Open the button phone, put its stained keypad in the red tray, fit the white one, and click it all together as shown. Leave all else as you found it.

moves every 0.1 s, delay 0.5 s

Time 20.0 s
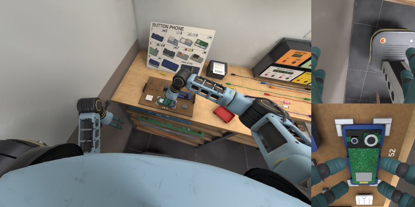C559 R518639337478597506472500404036t519474610i519526611m481526611r481473611e588580284 L434646301500600500599500488112t519566631i519434631m481434631r481566631e439615228

R501510499501500500500
R501512499
R500510499
R500506499
hold
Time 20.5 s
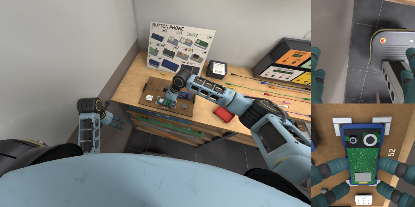C559 R517639337478597506472500404034t519475610i519525610m481525610r481475610e588580284 L434646301500600500599500488112t519566631i519434631m481434631r481566631e439615228

hold
hold
Rt500504499i500497499m500497499r500504499
hold
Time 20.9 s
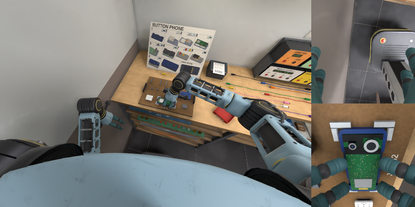C559 R518642337478597507472500404035t519475610i519526610m481526610r481475610e588581284 L434646301500600500599500488112t519566631i519434631m481434631r481566631e439615228

hold
Rt500504499i500496499m500495499r500504499
Rt500501499i500497499m500498499r500502499
Rt500503498i500495497m500496497r500504497
R500499499i500494496m500496497r500504497
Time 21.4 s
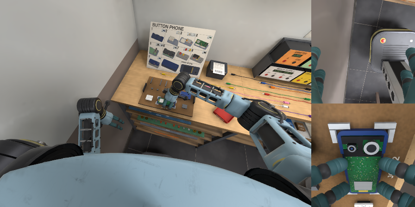C559 R517643337478597507472501404033t519476610i519525610m481525610r481476610e588582284 L434646301500600500599500488112t519566631i519434631m481434631r481566631e439615228

R500496499t500504498i500493497m500496498r500504498
R501492499
R508491497
R515494495
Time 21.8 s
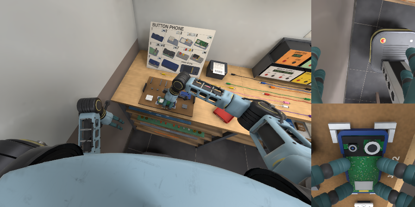C559 R517643337478597507472501404029t519478609i519523610m481521609r481479609e588581284 L434646301500600500599500488112t519566631i519434631m481434631r481566631e439615228

R523497492i500494497m500501500r500499500e518494492
R527499491499500499500t500503499i500496498m500502501r500498501
R530499491
R530500491m500502501
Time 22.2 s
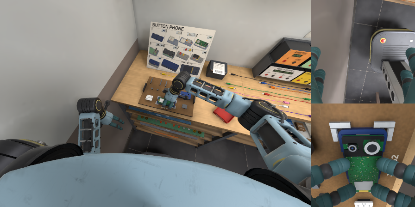C559 R518642337478597507472501404029t519478609i519523609m481517607r481483606e588581284 L434646301500600500599500488112t519566631i519434631m481434631r481566631e439615228

R528500491500499499500r500499501
R524500492
R517499494
hold
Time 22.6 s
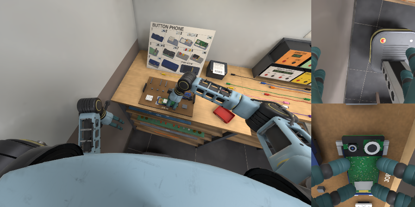C559 R524641335478597507472501404029t519478609i519523610m481518607r481483607e593580281 L434646301500600500599500488112t519566631i519434631m481434631r481566631e439615228

hold
hold
hold
R500503500499500500500
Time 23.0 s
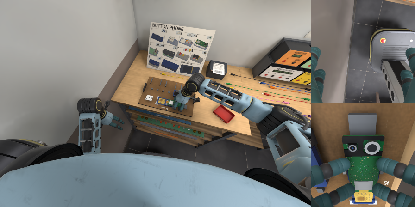C559 R533641332479597507473501404029t519478609i519523610m481519608r481482608e600579277 L434646301500600500599500488112t519566631i519434631m481434631r481566631e439615228

R500507500
R500507500498501500500
hold
hold
hold
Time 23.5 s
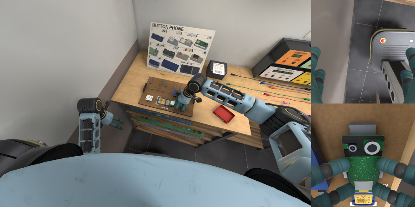C559 R535641332479598507473501404029t519478609i519523610m481519608r481482608e601578276 L434646301500600500599500488112t519566631i519434631m481434631r481566631e439615228

Rt500502499i500497498
Rt500501500i500499500
Rt500499500i500501500m500501500r500499500
Rt500497501i500503501m500503500r500496500
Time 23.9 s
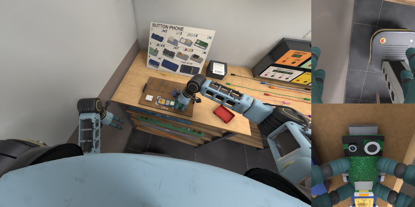C559 R535643332479598505472499404029t519478609i519523610m481519608r481482608e600579276 L434646301500600500599500488112t519566631i519434631m481434631r481566631e439615228

Rt500496501m500504500r500495500
Ri500503501
Ri500502501
hold
R499499499
R500494499
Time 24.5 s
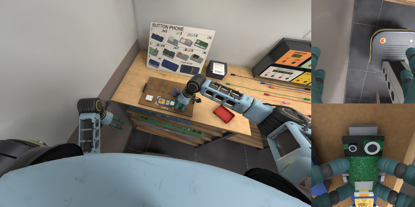C559 R535643332479598505472499404030t519477609i519524610m481520608r481481608e600579276 L434646301500600500599500488112t519566631i519434631m481434631r481566631e439615228

R498489499
R490489502500500498500i500499500m500502502r500499502
R479493505i500499499r500498502
R469498508500499496500
R463500509500500496500
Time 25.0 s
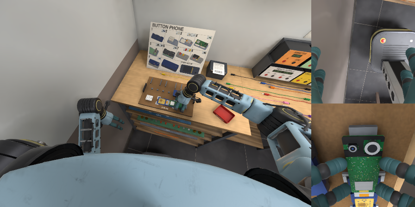C559 R535643332479598505472499404036t519474610i519526611m481523608r481477608e600579276 L434646301500600500599500488112t519566631i519434631m481434631r481566631e439615228

R460500510500500495500
R459500510499500495500
R459500510499500495500
R460500510500500495500
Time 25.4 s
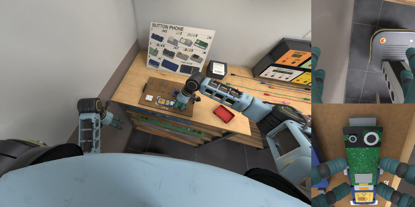C559 R532640333480598505472499404036t519474610i519526611m481524609r481476609e598578278 L434646301500600500599500488112t519566631i519434631m481434631r481566631e439615228

R462500509500500496500
R467500507500500497500
R478499505500500498500
R488499502
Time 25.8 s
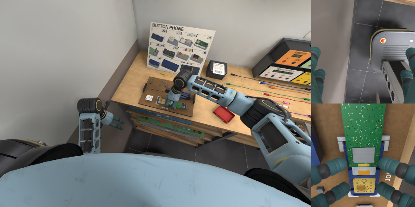C559 R521641336485599504472499404035t519474610i519525610m481525610r481475610e587579285 L434646301500600500599500488112t519566631i519434631m481434631r481566631e439615228

hold
hold
hold
hold
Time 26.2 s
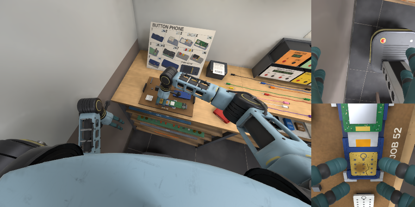C559 R508641339490599502472499404035t519474610i519525610m481525610r481475610e574579290 L434646301500600500599500488112t519566631i519434631m481434631r481566631e439615228

R501503499t500501499i500498499m500498499r500502499
R501508499t500503499i500495498m500495498r500504498
R501511499t500501499i500499499m500499499r500501499
R501512499t500503498i500496498m500496498r500504498
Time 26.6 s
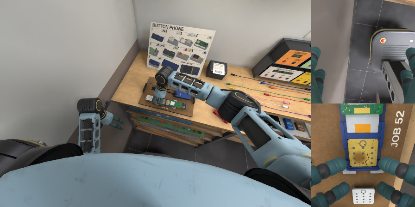C559 R505641340491600502472500404035t519474610i519525610m481525610r481475610e570579291 L434646301500600500599500488112t519566631i519434631m481434631r481566631e439615228

Rt500500499i500501501m500502501r500499501
Rt500500501
Rt500499501i500502501r500498501
hold
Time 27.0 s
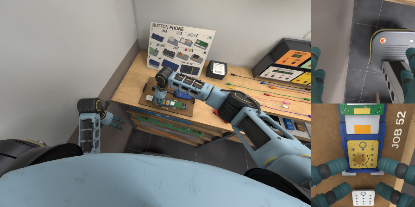C559 R505643340491600503472500404031t519476609i519523609m481523609r481477609e570579291 L434646301500600500599500488112t519566631i519434631m481434631r481566631e439615228

hold
hold
hold
Rt500505500i500495500m500495500r500505500
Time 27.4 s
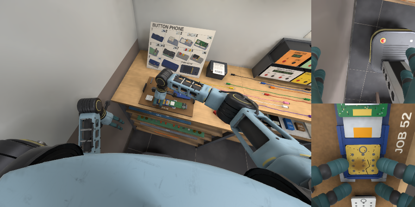C559 R506645340491600503473500404030t519476609i519523609m481523609r481477609e569580291 L434646301500600500599500488112t519566631i519434631m481434631r481566631e439615228

hold
Rt500505500i500495500m500495500r500505500
Rt500501499i500498499m500498499r500502499
Rt500503498i500495497m500497498r500503498
Ri500494496m500496497r500504497
R500499499i500494497r500503498
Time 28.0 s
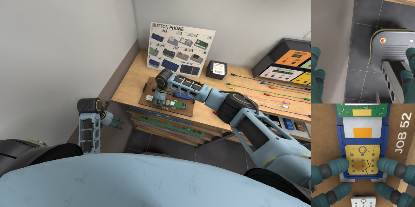C559 R506645340491600503472500404028t519478609i519522609m481522609r481478609e569580291 L434646301500600500599500488112t519566631i519434631m481434631r481566631e439615228

R500496499t500504498r500503499
R500492499
R501489499
R501490499
R501493499
